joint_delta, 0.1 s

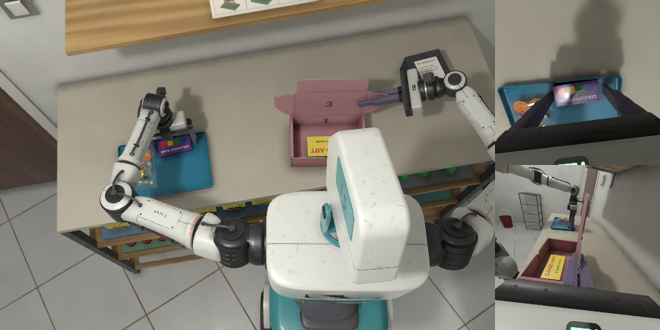R joints 62 49 -66 77 141 -66 -84, 526 -112 994, 0 94 -34, 100 0 0, 2. L joints 69 72 -77 85 84 -83 26, 452 483 861, -1 0 -100, 22 -98 0, 123. Torso joints 371. Base. Camera -185 132 2240, 38 7 -92, 2 -100 -7

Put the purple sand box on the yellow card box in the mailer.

R500500500500501499500498 L500500500500500500500497 B500500500
